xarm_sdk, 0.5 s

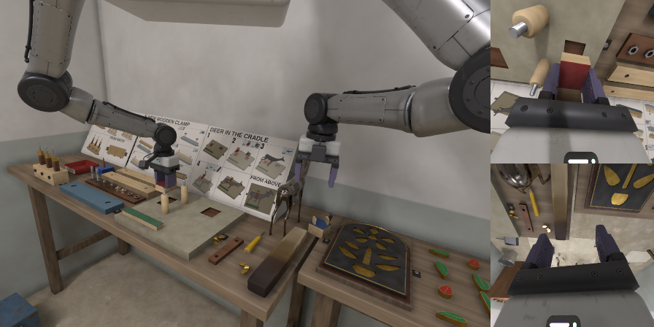R 110 -265 240, 0 0 -100, -20 -98 0, 72. L 317 208 103, 0 0 -100, 46 89 0, 39. Base. Camera -512 -125 467, 95 6 -31, 8 -100 6
right.set_servo_cartesian([109.9, -265.0, 240.3, -179.8, -0.1, -11.8])
right.set_gripper_position(651)
left.set_servo_cartesian([316.6, 207.9, 103.1, -179.8, 0.0, 152.7])
left.set_gripper_position(355)
base.move(0.0, 0.0, 0.0)

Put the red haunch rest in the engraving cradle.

right.set_servo_cartesian([110.1, -264.9, 240.0, -179.8, -0.1, -11.8])
left.set_servo_cartesian([316.6, 208.0, 86.1, -179.9, 0.1, 152.6])
left.set_gripper_position(0)
base.move(-0.1, 0.0, 0.0)
